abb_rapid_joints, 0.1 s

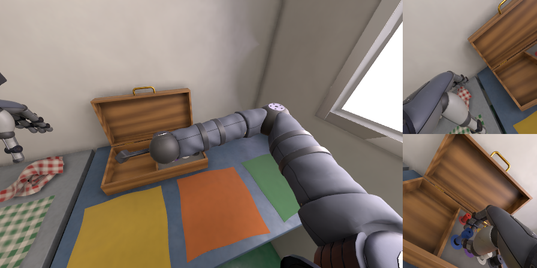R joints 94 24 -93 117 38 -92 95, 539 -16 97, 30 0 -96, 96 -1 30, 16, tips 15 30 124, 24 61 126, 7 61 124, -10 43 56, -22 42 51. L joints 128 62 -99 109 88 -82 47, 520 279 255, 0 0 -100, -100 0 0, 96, tips 15 12 123, 21 -106 124, 4 -106 125, -13 -107 122, -28 -104 102. Torso joints 548. Base. Head -20 37. Camera 132 -30 473, 75 -27 -61, -34 -94 0
T_ROB_R: MoveAbsJ [93.7,23.7,-93.0,117.2,38.2,-91.7,94.9], vmax, fine, tool0;
T_ROB_R: g_MoveTo 16.3;
T_ROB_R: Set_thumb [15.5,29.7,124.5];
T_ROB_R: Set_index [24.2,61.3,125.6];
T_ROB_R: Set_middle [6.6,60.6,124.4];
T_ROB_R: Set_ring [-10.5,42.6,55.7];
T_ROB_R: Set_little [-21.9,41.6,50.7];
T_ROB_L: MoveAbsJ [127.7,61.6,-99.2,108.8,87.5,-81.8,47.2], vmax, fine, tool0;
T_ROB_L: g_MoveTo 96.0;
T_ROB_L: Set_thumb [15.1,12.0,123.1];
T_ROB_L: Set_index [21.1,-105.7,124.2];
T_ROB_L: Set_middle [4.0,-106.3,125.3];
T_ROB_L: Set_ring [-12.5,-106.9,121.6];
T_ROB_L: Set_little [-28.2,-104.4,102.2];
Set_torso [548.1];
Set_base [0.0,0.0,0.0];
Set_head [-20.0,37.3];

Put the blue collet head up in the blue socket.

T_ROB_R: MoveAbsJ [93.7,23.7,-92.7,116.9,38.9,-91.6,94.4], vmax, fine, tool0;
T_ROB_R: g_MoveTo 1.8;
T_ROB_R: Set_thumb [17.7,41.6,121.4];
T_ROB_R: Set_index [22.8,54.3,123.5];
T_ROB_R: Set_middle [6.4,58.4,123.0];
T_ROB_R: Set_ring [-10.7,42.9,55.4];
T_ROB_R: Set_little [-21.5,41.5,50.7];
T_ROB_L: Set_thumb [15.0,12.0,123.1];
T_ROB_L: Set_index [21.1,-105.6,124.2];
T_ROB_L: Set_middle [4.0,-106.2,125.3];
Set_base [-0.2,0.0,0.0];
